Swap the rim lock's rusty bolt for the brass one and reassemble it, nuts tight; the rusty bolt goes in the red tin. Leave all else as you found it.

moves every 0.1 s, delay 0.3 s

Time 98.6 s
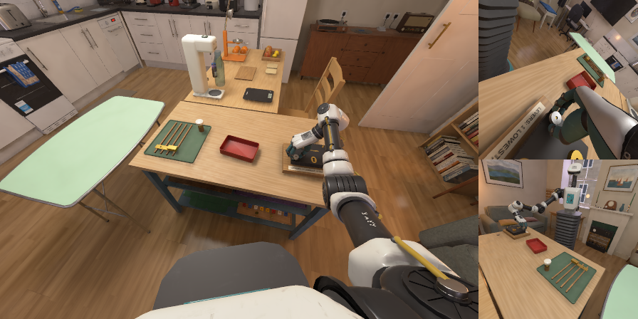C552 R573647369500600501400500496026t516526624i525565625m506567625r490542556l478542551e576600297 E492549

R499498499500557500500r500500504l501499504
R498498499500558501500
R498499499500558501500r500500502
R498499499501559500500l500500501
R499498500500559500500
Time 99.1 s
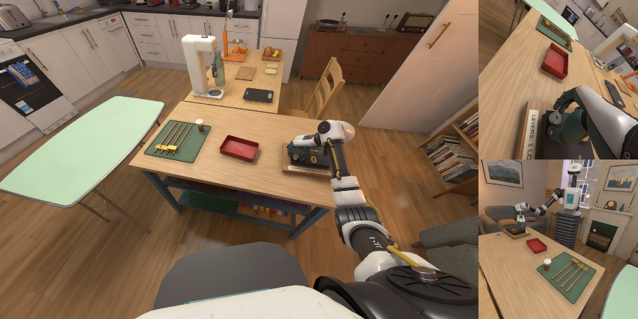C552 R573647369501600500425500566033t515523624i524571625m506571625r491540564l479539558e584614278 E492549

R499499499500561500500
R499499499499562500500
R499499499499564499500
R499498500499565499500
R499499500499567499500
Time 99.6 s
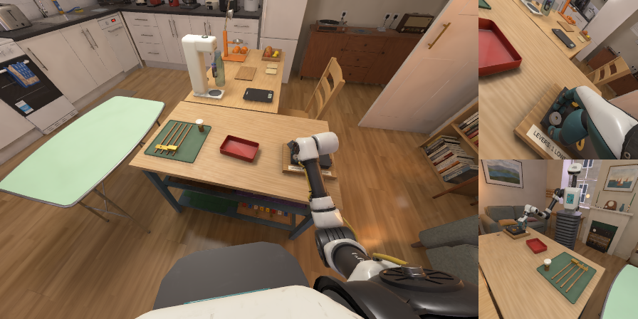C552 R574647369499600501511499599033t515522624i524571625m506571625r491540566l479539560e569625269 E492549

R498499499499567500500
R498498499499567500500t500505500i500495500m500495500
R498498499498567500500
R499497499498554499500t500505500i500495500m500495500
R499497498499530499500t500504500i500495500m500495500
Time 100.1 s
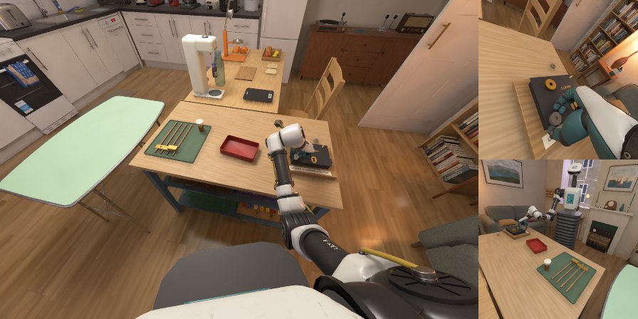C552 R574647369499600501588500547034t515522624i524571625m506571625r491540566l479539560e547621282 E492549

Rt500504500i500495500m499500500
Rt500499500i500495500m500501500
Rt500504499i500499499m500498499
R499498499499496500500t500509497i499497498m500495498r499500497l500501498
R498498499500476500500t501513497i499495498m500493498l501500497
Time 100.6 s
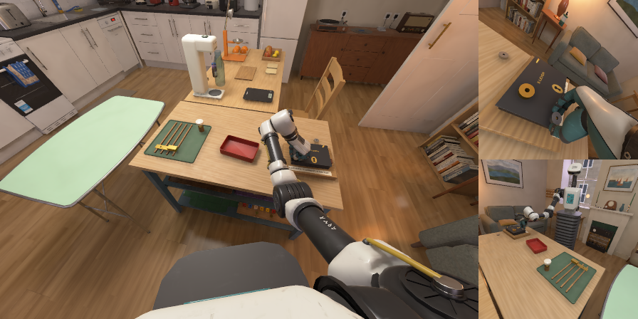C552 R574647369500600501595500468022t515528625i524564626m506565626r491540566l479539560e543608296 E492549

R499498499500453500500t501510498i499495499m500496499r500500497l501500497
R499498498500437500500t501508498r500500497l501500497
R500498499500434500500t500508498m500495499
R500498499500433500500t499510497i499494498m500494498r500500497l500500498
R500498499501433500500t499511497i499493498r500500497l500500498
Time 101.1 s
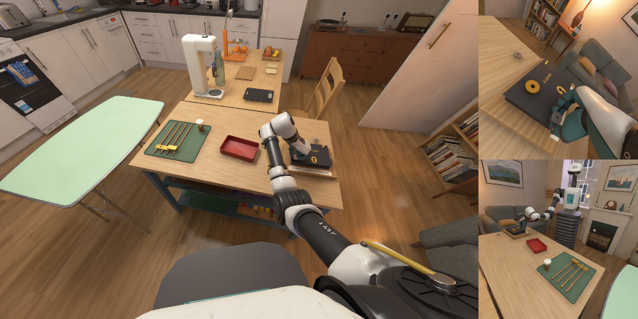C552 R574647369500600500600500496019t516530624i524564625m506564625r490540563l479539557e543614290 E492549

R499498499501434499500t499513496l500500498
R499498499501436499500r500501497l500501498
R499498499500437500500
R499498499500438501500m500494498l500501499
R499498499500440501500
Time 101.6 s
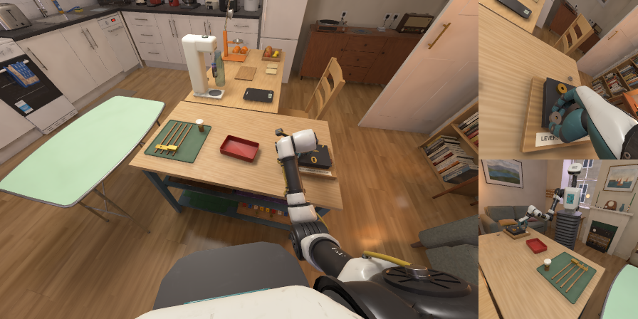C552 R574647369500600500550500587019t516530624i524563625m506564625r490540559l479539553e558626272 E492549

R499498499500441501500r500501499l500501499
R499498499499442501500
R499498500499442500500
R499498500500443500500r499502499
R499498499501445501500
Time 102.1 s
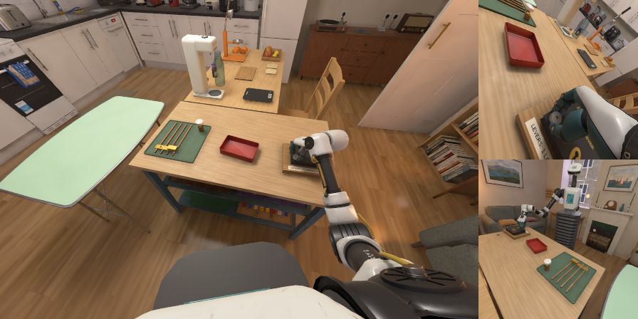C552 R573647369501600500453500588018t515530624i524563625m506564625r490541557l478541552e581619272 E492549

R499498499500447501500
R499498499500458500500t500506498i499497499m500497499r500499500
R498498499500476500500t500499500i500499500m500499500
Rt499498500i500502500m500502500
Rt499497500i500505500m500505500
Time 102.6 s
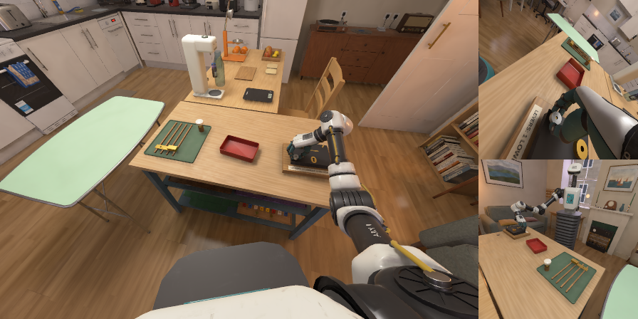C552 R573647369500600501403500524018t515530624i524563625m506563625r490543556l478541551e579605292 E492549

R500498498500511499500t499496500i500507500m500507500r500499502l500499501
R500498499499529499500t499496500r500499506l501497503
R500498498499544499500t499498500r500500505l501498505
R499498498500552500500i499501500r500499503l501499503
R499498498501555500500r500500502l500500502
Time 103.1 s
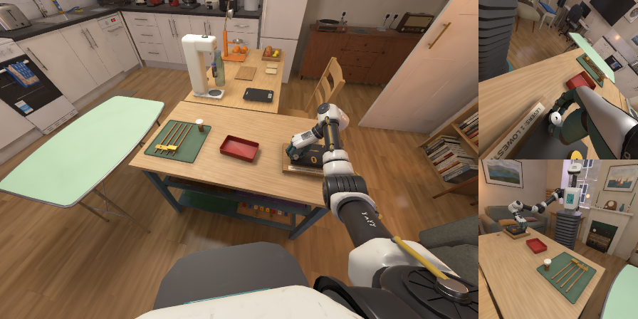C552 R573647369499600501400499498028t516525624i524567625m506568625r490542556l478541551e576601297 E492549

R498498499501557501500r500500502l500500502
R498498499501558501500r500500502
R498499499500559501500r500500502l501500502
R499499499500559500500r500500502
R499499500500560500500r500500502l500500502
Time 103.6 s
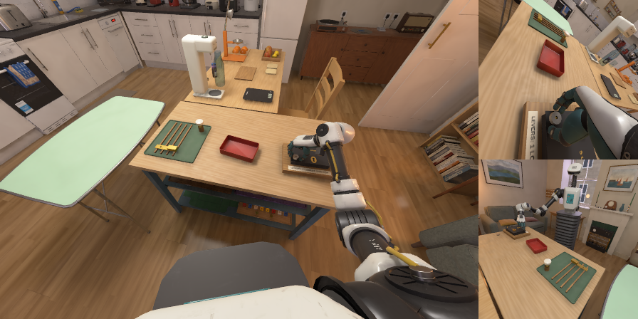C552 R573647369501600500424501565032t515523624i524570625m506570625r490541562l478539556e584615276 E492549

R499499499500562500500
R499499500499563499500r500499501
R499499499499565499500
R498499499499566499500
R498499499499567500500
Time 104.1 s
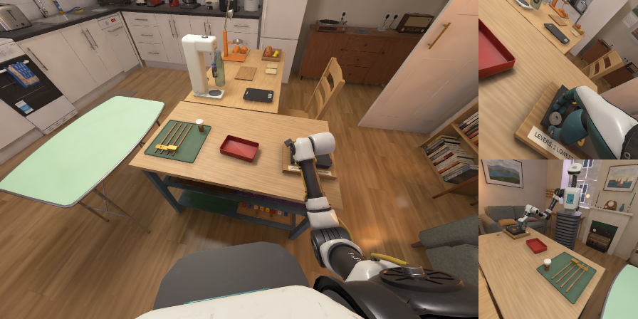C552 R574647369499600501521499598032t515523624i523570625m506570625r490541565l478539559e566625270 E492549

R498498500499567500500t500505500i500495500m500495500
R499498499498567500500
R499497499498563499500i500495500m500495500
R499497498499543499500t500504500i500495500m500495500
Rt500504500i500495500m500495500
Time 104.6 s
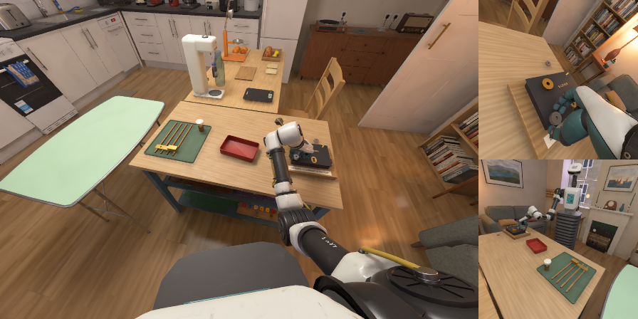C552 R574647369499600502596501527030t515524624i523569625m506569625r490540566l478539559e546620284 E492549

Rt501500500i500499500m500499500
R499497498500496500500t501506499i500498499m500498499r500500499
R499498499500477500500t502512497i499496498m500496498r500500497l501501498
R499498500500455500500t501515496i499494498m500495498
R499498499500440500500i499493498m500495498r500500497l501501497
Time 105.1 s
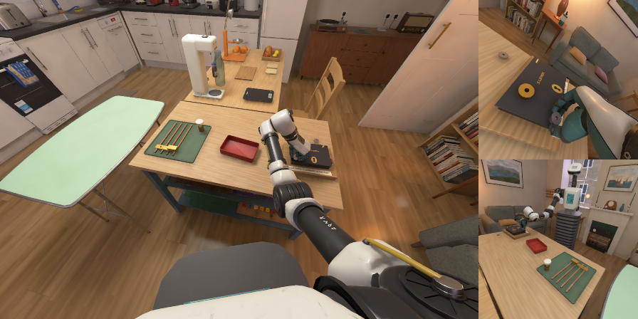C552 R574647369500600501595500468021t514528625i524563626m506564626r490540566l478539559e543609296 E492549

R499498499500434500500t501514496i499491498m500493498r500500497
R499498499500433499500l500500498
R500498499500433499500r500500497l500500498
R499498499501434499500i499492498l500500498
R499498499501436500500r500501497l500501498
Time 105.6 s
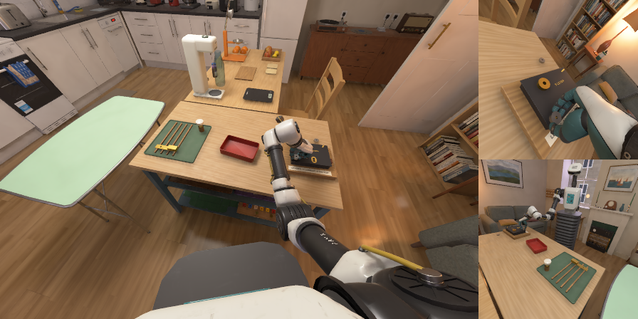C552 R574647369499600500593501536019t515530624i524564625m506563625r490540562l479540556e546621282 E492549

R499498499500437500500
R499498499500438500500t500514496r500501498l500501498
R498498499500439500500
R499499499500441501500
R499499499499442501500r500501499l500501499
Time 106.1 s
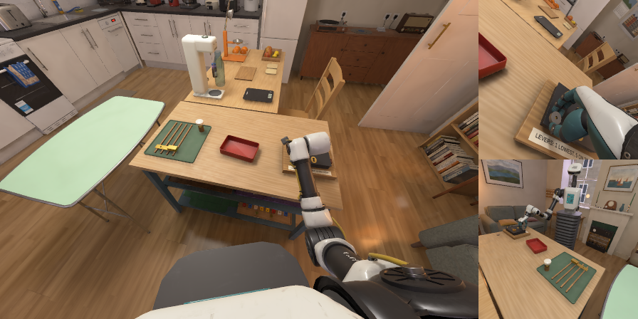C552 R574647369500600500513500599019t515529624i524563626m506562625r490541558l478541553e568625270 E492549

R499498499499442500500
R499498499500443500500
R499498499500445501500r499501499
R499499499500447500500
R499498499500456500500t501508498i499496499m500497499
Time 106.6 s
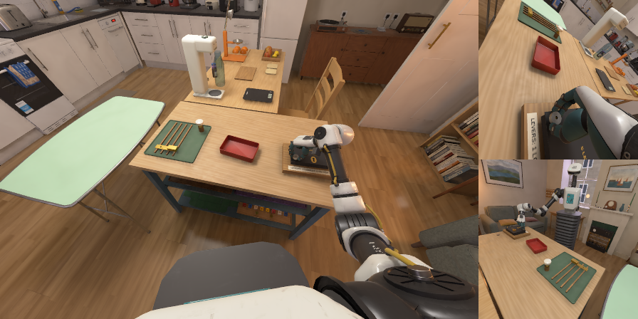C552 R573647369501600500425501566019t515529624i524563626m506562625r490542556l478542551e584614278 E492549

R498498498500474500500t500501500i500499500m500499500r501499500
R499498498t499498500i500502500m500502500
R499498498t499497500i500504500m500504500
R500498498500509499500t499494500i500508500m500509500r500499502l500499501
R499498499500527499500t500495500i500506500r500499504l500499502
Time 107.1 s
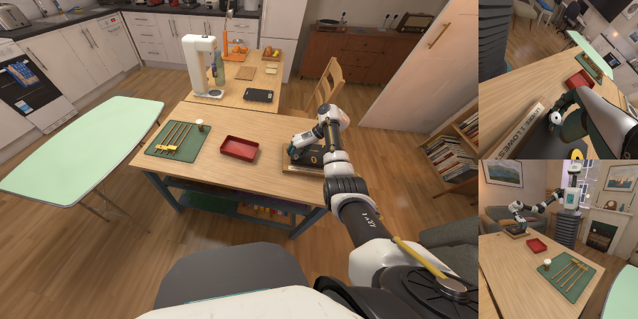C552 R573647369499600500400499496020t516528625i524563626m506562625r490542556l478542551e576600297 E492549

R500498499500543500500t500498500m500504500r499499507l501498505
R500498498501552500500l501499503
R499498498501555500500r500499503l501498504
R498498499501557500500i500499500r500500502l501498503
R498498500500557501500r500500502
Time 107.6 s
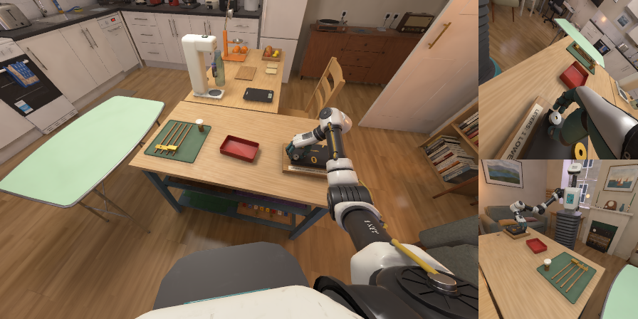C552 R574647369501600500401501516034t514522625i524571626m506571625r491541559l478541553e581606289 E492549

R498498500501558501500r500500502l500500502
R498499499501559500500r500500502
R498499499500560500500
R499499499499562500500
R499498500500563500500
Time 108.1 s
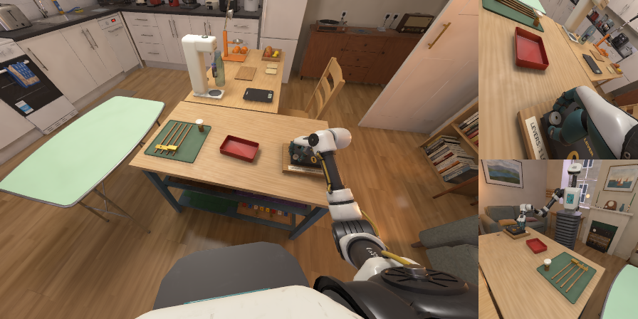C552 R573646369500600500462500592033t515523625i524570626m506571625r490540565l479538558e581619271 E492549

R499499499499565499500
R499499499499566499500
R499499499499567499500
R498499500499567499500t500506500i500494500m500495500
R498498499499567500500
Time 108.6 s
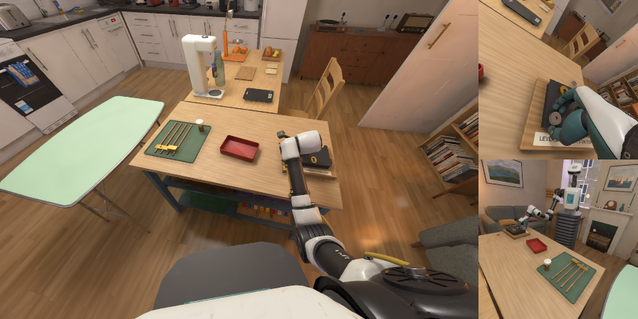C552 R574646369499600501558500581033t515523625i524570626m506571625r490540566l479539559e556626273 E492549

R499497499499564500500t500506500i500493500m500495500
R499497498499544499500t500505500i500493500m500494500
R499497498499522499500t501500500i499496500
Rt501503499i499497499m500499499
Rt501509497i499496498m500497498r500500499
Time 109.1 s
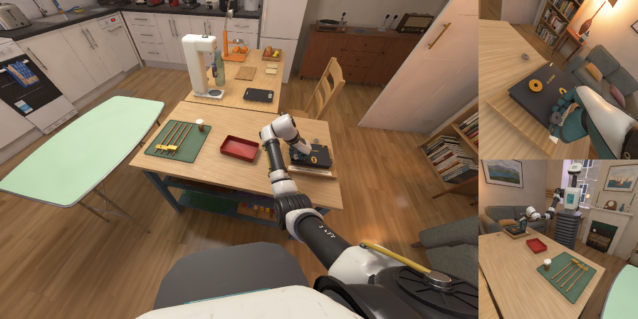C552 R574647369499600501600501497024t514527625i524565626m506567626r490540566l479539559e543613292 E492549

Rt501515496i499493497m500495497r500500497l501500498
R499497499500489500500t501516495i498492497m500494497
R499497499500466501500t501515496r500500497l501500497
R499498499500445500500m499494498r500500497
R499497498500435500500r500500497l500500497
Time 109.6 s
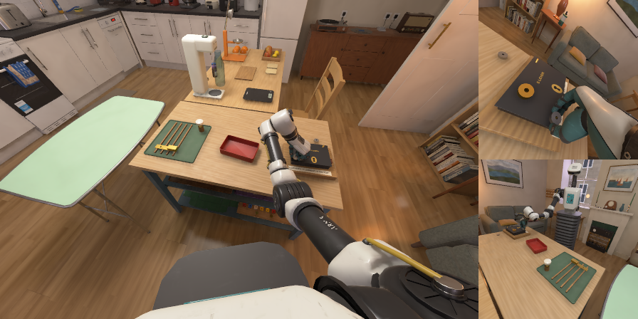C552 R574647369500600501595500468019t515529624i524562626m507564625r490540565l479539559e543608297 E492549

R499497498500432499500
R500498499500433499500t500514496i499491497r500500497l500501498
R500498499501434499500
R500497499501435500500t499514496r500501497l500501498
R500497499501436500500
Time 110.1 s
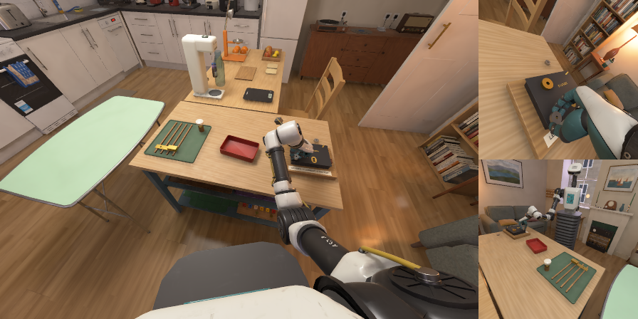C552 R574647369499600500588501547019t516530624i524563626m506564625r490540561l479539554e547622280 E492549

R499498499500437500500
R499498499500438500500t499514496r499501499l500501499
R499497499500440501500
R500497500500441501500
R500497500500442501500r500502499l500501499
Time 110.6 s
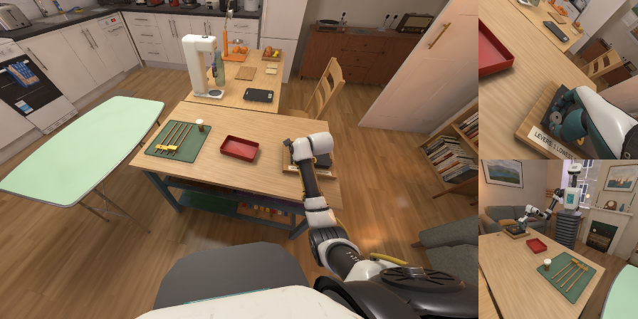C552 R574647369501600500503500600018t515530624i524562625m506564625r490540557l479540552e570624269 E492549

R500497500500442501500
R499497500500443501500
R499498500500445501500
R499497500500449501500t500511497i499494499m500495499
R499497500500465501500t500504499i500498499m500498499
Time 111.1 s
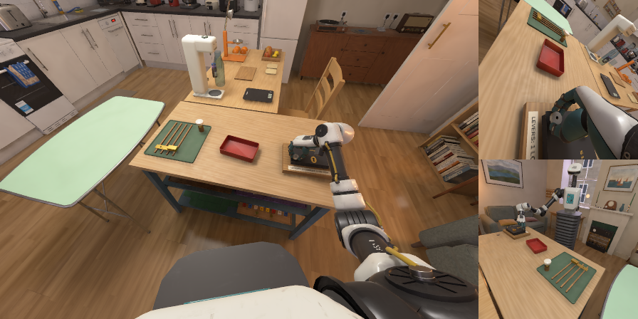C552 R573647369501600500419501559018t514530624i524562625m506564625r490543556l478542551e584613280 E492549

R498497499499483500500t500499500i500501500m500501500
Rt499497500i500503500m500503500
R499497499500501500500t499496500i500505500m500505500
R499497499500517500500t499495500i499507500m500505500r500499502l500499501
R500498499500535500500m500504500r500498506l501498505
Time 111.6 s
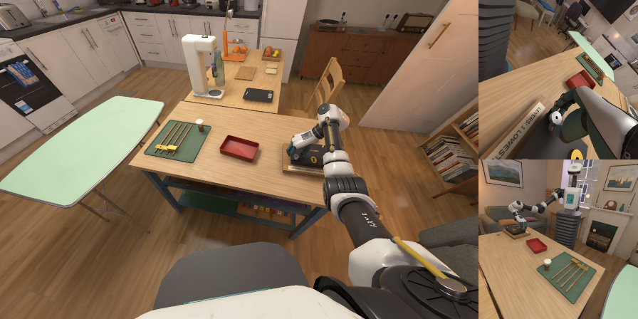C552 R574647369500600501400500496021t516528624i525563625m506564625r490543556l478542550e576600297 E492549

R500498497500548500500t500498500r500499505l500498504
R499498498500554501500r500499503l501499506
R498498498500557501500r500498503
R498498499501558501500r500498503l501499504
R498498499501558500500t500501500r500499503l500500502
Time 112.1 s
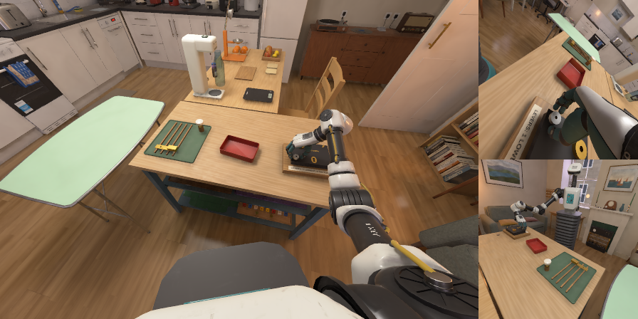C552 R574646369501600500405501532033t515523625i524571625m506570625r490541561l478540554e582608287 E492549

R498498500501558500500l500500501
R498499500500559500500r500501501
R499499499500561500500r500501501
R500499499499563500500r500501501
R499499499499564500500
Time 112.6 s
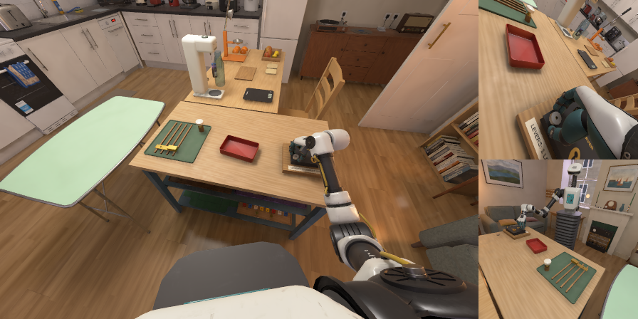C552 R573646369500600500470500595033t515523625i524571625m506571625r490539565l479539559e579621270 E492549

R498499499499565500500
R498499499499566499500
R499498500499567499500
R498498500499567499500t500505500i500495500m500495500
R498498499499567500500
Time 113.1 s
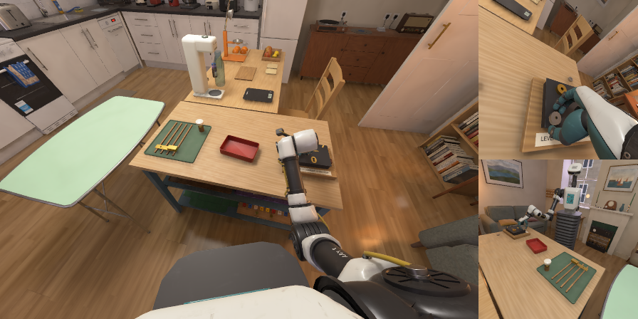C552 R574646369498600501566500575032t515523625i524571625m506571625r490540566l479539559e554625275 E492549

R499497498498556500500t500505500i500495500m500495500
R499497498499533500500t500505500i500494500m500495500
Rm501500500
Rt501501500i500499500m500499500
R499498499500489500500t501506498i499497499m500497499
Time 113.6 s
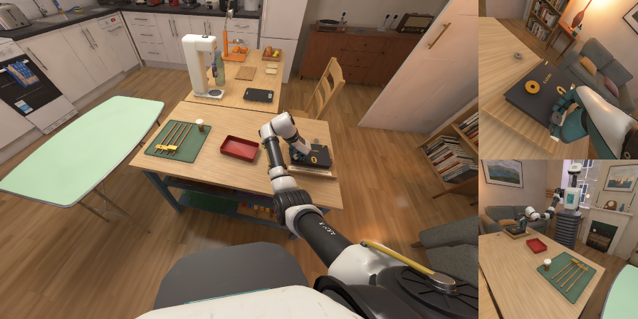C552 R574647369500600501598501478023t515528625i524566626m506566625r490540566l479539559e543611294 E492549

R499498499500468500500t501511497i499495498m500495498r500500497l500500497
R499499499500447500500t500508498i499496499m500497499l501500497
R499498499500436499500t500508498i499495499m500496499r500500497
R500498499500434499500t500509497i499494498m500495498r500500497l501501498
R500498499500434499500t500511497l500500498
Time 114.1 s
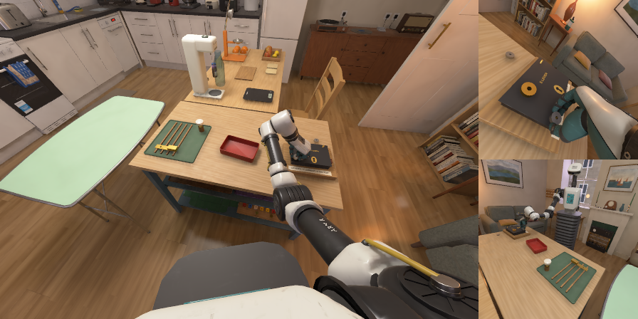C552 R574646369500600501597501476020t515529625i524564626m506564625r490540566l479539559e543612293 E492549

R500498499500435500500t500512497i499493498m500494498r500500497l500500498
R499498499501435500500t500514496r500500497l500500498
R499498499501436500500l500501498
R499498499501437500500r500501498l500501498
R499498499500439500500l500501498
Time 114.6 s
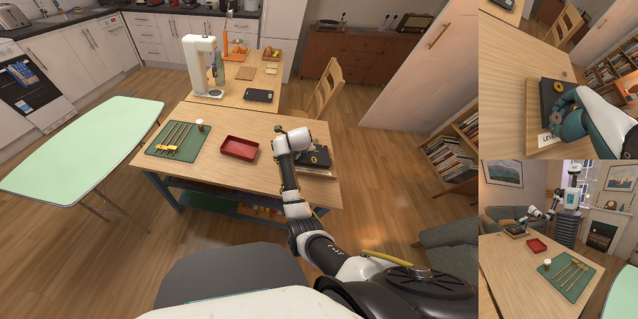C552 R574646369500600500570500571019t515530624i524563625m506564625r490540561l479540555e554625274 E492549

R499498499500440500500
R500498499499441500500i499493498r499501499l500501499
R500498499499442501500
R500498500499443501500
R500498500500443501500r500501499
